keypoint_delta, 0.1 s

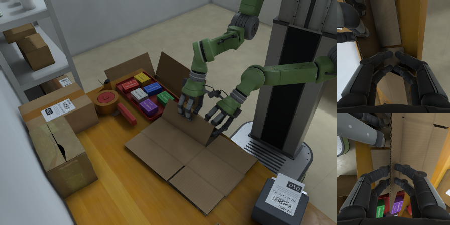R 23 721 742, -25 93 -28, -62 -38 -69, 0, tips 18 -6 145, 18 8 146, -18 6 145, -18 -8 146. L 104 764 698, -64 69 -35, 60 73 33, 3, tips 19 10 147, 18 -10 147, -18 -9 147, -18 6 145. Base. Camera 1536, -5 69 73, 100 7 0

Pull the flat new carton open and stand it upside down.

R502485500501501500501501499t500523485i500462473m500465475r500537474 L500505498498497501503504504t500501499i500499500m500498501r500504501 B500500500
